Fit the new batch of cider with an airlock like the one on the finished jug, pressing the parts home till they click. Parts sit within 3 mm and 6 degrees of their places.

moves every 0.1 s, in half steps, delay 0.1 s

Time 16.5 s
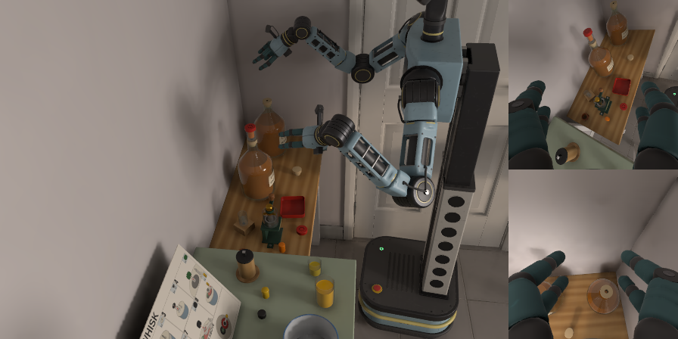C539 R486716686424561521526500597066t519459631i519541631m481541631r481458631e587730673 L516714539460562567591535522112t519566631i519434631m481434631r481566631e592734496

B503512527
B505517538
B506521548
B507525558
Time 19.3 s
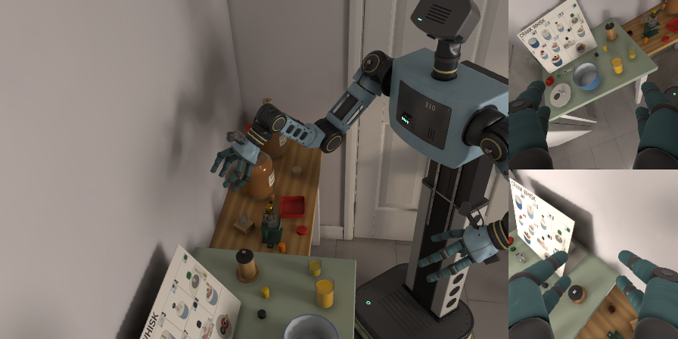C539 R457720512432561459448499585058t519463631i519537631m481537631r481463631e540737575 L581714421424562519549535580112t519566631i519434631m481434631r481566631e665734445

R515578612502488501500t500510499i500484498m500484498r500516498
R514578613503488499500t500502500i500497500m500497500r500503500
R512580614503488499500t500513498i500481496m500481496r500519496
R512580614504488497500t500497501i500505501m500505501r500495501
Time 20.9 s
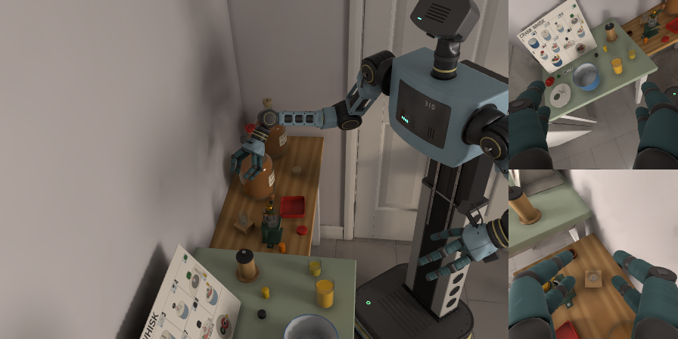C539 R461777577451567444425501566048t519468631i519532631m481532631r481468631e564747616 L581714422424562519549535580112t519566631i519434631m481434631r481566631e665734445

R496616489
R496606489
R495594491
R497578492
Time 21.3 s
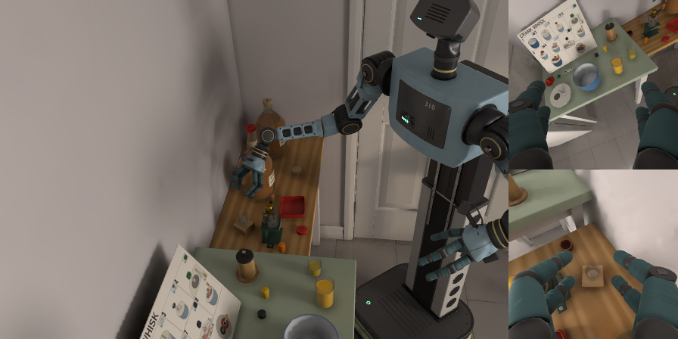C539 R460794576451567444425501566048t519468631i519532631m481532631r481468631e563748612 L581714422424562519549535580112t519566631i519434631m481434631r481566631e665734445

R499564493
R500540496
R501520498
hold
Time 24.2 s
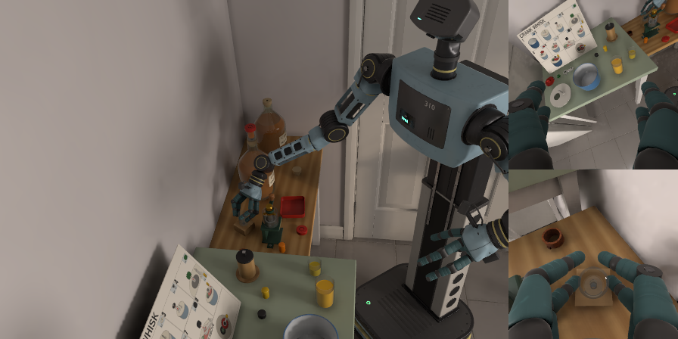C539 R454818568451567445425500566019t519481631i519516629m481524632r481476632e549745599 L581714422424562519549535580112t519566631i519434631m481434631r481566631e665734445

R502448501i500502500m500493499r500507499
R505438504
R506426505i500499500m500492498r500508498
R510408507t500501500m500491497r500509498
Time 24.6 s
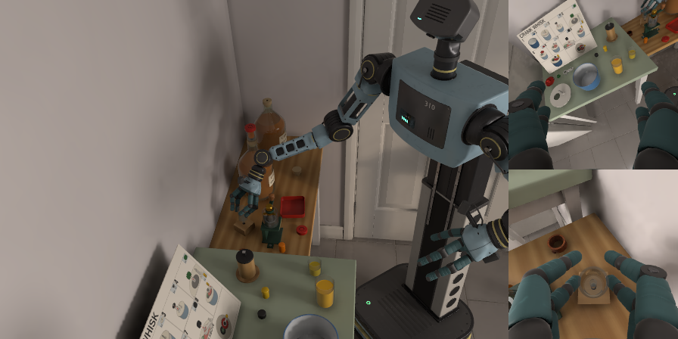C539 R455809569451568445425499566026t519479631i519521631m481524633r481476632e555747604 L581714422424562519549535580112t519566631i519434631m481434631r481566631e665734445

R512392508
R514380511m500490497r500510497
R514374511m500490497
R514378511r500511497
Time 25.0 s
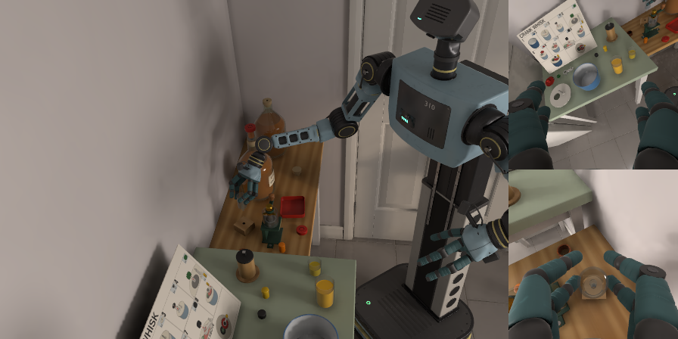C539 R457791570451568445425499567024t519480631i519520631m481523632r481477632e560748611 L581714422424562519549535580112t519566631i519434631m481434631r481566631e665734445

R516386512m500489496r500511497
R528400525498504499500r500512496
R541412540498510499500m500488496r500513496
R557424561498518499500
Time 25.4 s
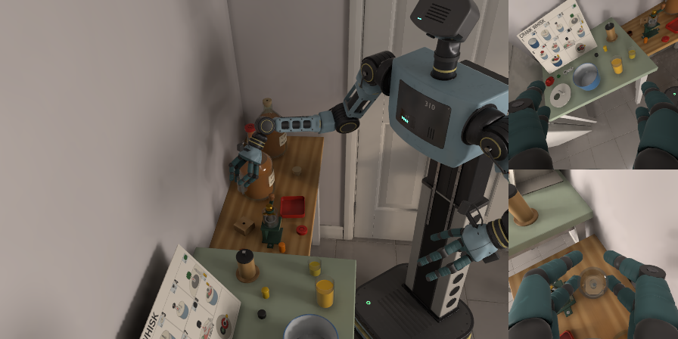C539 R460772573450568446426499568024t519480631i519520631m481523632r481477632e563747616 L581714422424562519549535580112t519566631i519434631m481434631r481566631e665734445

R567434579500526500500m500487496r500513496
R571442592500534500500m500486496r500514496
R570448600500538500500
R566454603498540499500m500485495r500515495
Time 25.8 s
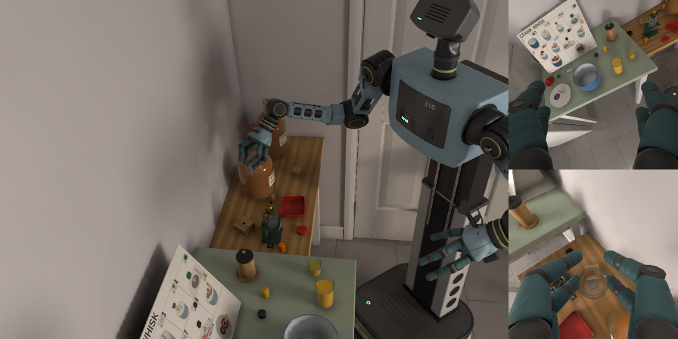C539 R471761586442568455438499578024t519480631i519520631m481523632r481477632e577747621 L581714422424562519549535580112t519566631i519434631m481434631r481566631e665734445

R561460605500540500500
R555466606500540500500m500484495r500516495
R552468609500540500500
R549472610500538500500m500483495r500516494
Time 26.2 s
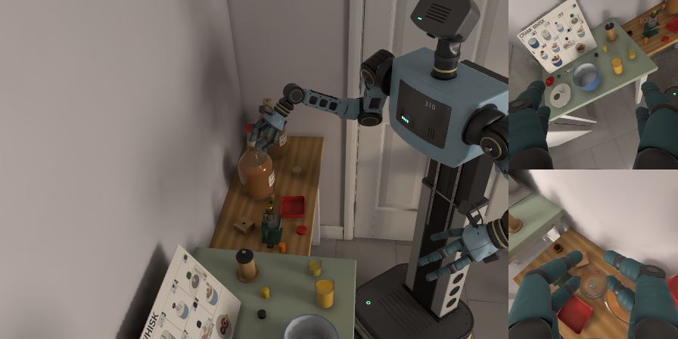C539 R481754603433567469458500591024t519480631i519520631m481523631r481477632e589747622 L581714422424562519549535580112t519566631i519434631m481434631r481566631e665734445

R545474610500538500500r500517494
R543476614500538500500m500482494
R540478619500540500500r500518494
R539480623501540498500m500481494
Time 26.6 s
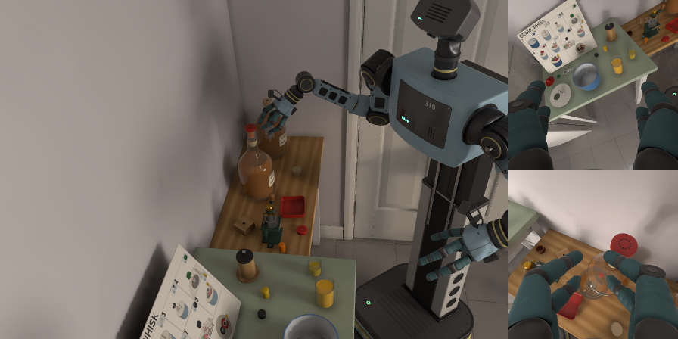C539 R487750620428567482476500597024t519480631i519520631m481523631r481478631e595747621 L581714422424562519549535580112t519566631i519434631m481434631r481566631e665734445

R537482626501542498500
R533484629500542500500m500480494r500519494
R530486632500542500500r500519493
R525488632500540500500m500479493r500520493
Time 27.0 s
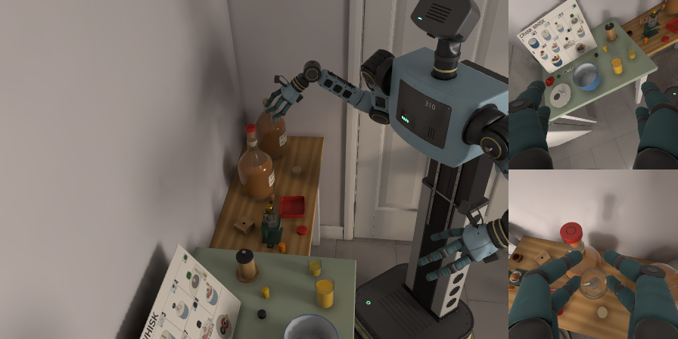C539 R493746640426567499499500600024t519480631i519520631m481523631r481478631e598746622 L581714422424562519549535580112t519566631i519434631m481434631r481566631e665734445

R523490633500540500500
R520494634500540500500m500478493e486490524
R518496633502540501500m500478492r500521492
R515498631503538499500
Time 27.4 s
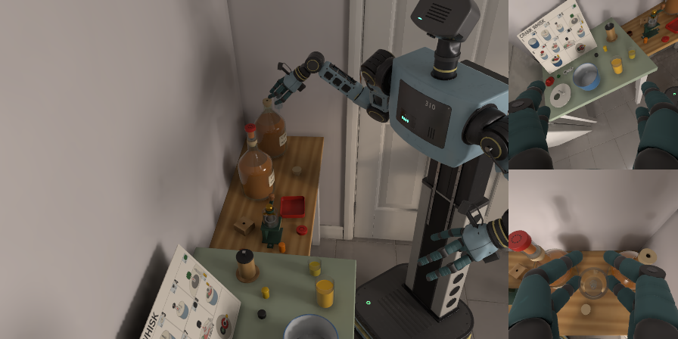C539 R498744665428567517524501597024t519480631i519520631m481522632r481478631e596744626 L581714422424562519549535580112t519566631i519434631m481434631r481566631e665734445

R512500623503536499500m500477492r500522492
R508502604500532500500
R507504579500524500500m500476491
R503504548500516500500r500523492
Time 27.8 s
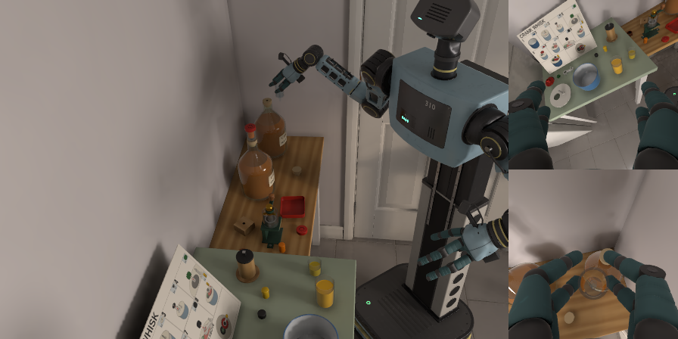C539 R499744685433567531542500591024t519480631i519520631m481522632r481478631e591742630 L581714422424562519549535580112t519566631i519434631m481434631r481566631e665734445

Rr500523491
Rm500475491
Rm500475490r500524491
R502500501
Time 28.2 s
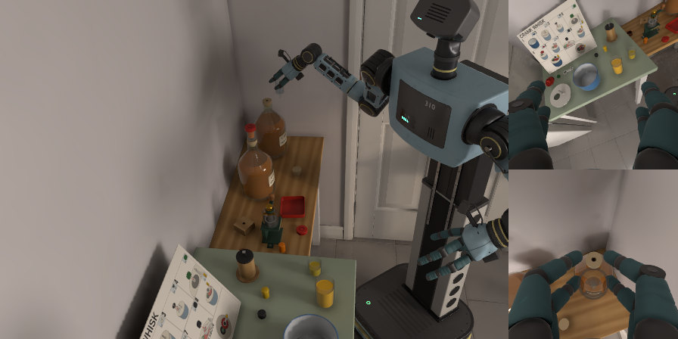C539 R500745690435568534547500588024t519480631i519520631m481522632r481478631e590742630 L581714422424562519549535580112t519566631i519434631m481434631r481566631e665734445

Rm500474490r500525491
R493500505r500525490
R478500514499500497500m500474489
R461502521r500526490
R449504529m500473489
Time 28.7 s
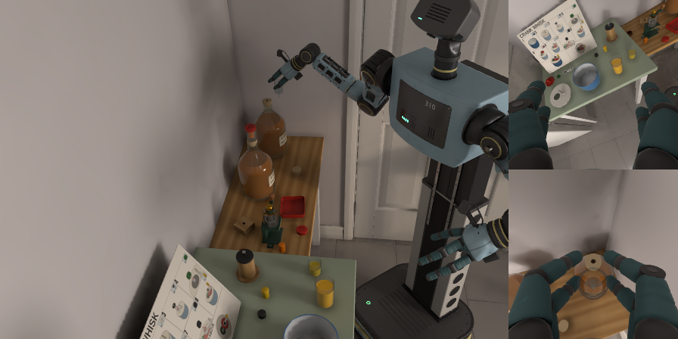C539 R498745691435568534547500588024t519480631i519520631m481522632r481478631e589742631 L581714422424562519549535580112t519566631i519434631m481434631r481566631e665734445

R443508530e457478530
R445512531m500473488r500527489
R455516525500500500500m500472488
R469520518r500528489
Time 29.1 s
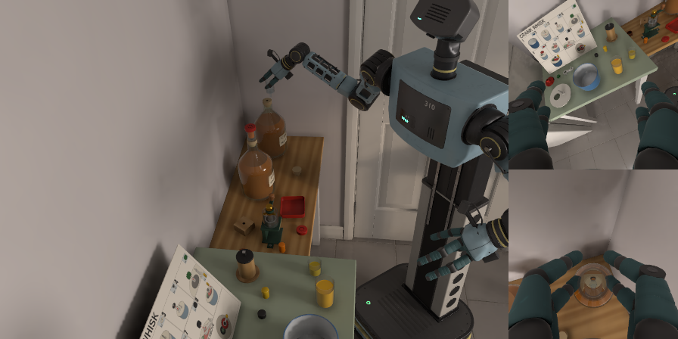C539 R487747697436569534547500588024t519480631i519520631m481522631r481478631e580738637 L581714422424562519549535580112t519566631i519434631m481434631r481566631e664734445

R481522511
R493526505r500529488
R497526501m500471487
R500526500
